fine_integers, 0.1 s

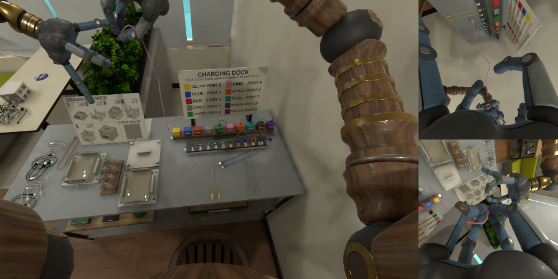R 630 245 688, 9 70 -71, 78 39 48, 10, tips 0 -17 179, 14 0 179, 1 12 179, -17 -1 179. L 655 345 570, 6 -78 -62, 82 39 -42, 40, tips 0 30 163, 145 0 159, 0 -30 163, -146 0 158. Base. Head 0 54. Camera 113 4 885, 58 0 -81, 0 -100 0
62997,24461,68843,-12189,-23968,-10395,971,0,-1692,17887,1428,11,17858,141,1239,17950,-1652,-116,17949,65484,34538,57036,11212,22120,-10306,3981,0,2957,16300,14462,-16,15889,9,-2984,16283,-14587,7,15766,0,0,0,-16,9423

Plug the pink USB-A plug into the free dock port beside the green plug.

63843,23356,68984,-15851,-23339,-10034,39,0,-1227,17666,828,-289,17558,-30,925,17783,-752,-116,17449,65648,35122,52419,8006,23422,-11701,3961,0,2952,16299,14676,-16,15734,9,-2994,16276,-14613,-25,15724,6,6,2,-15,9433
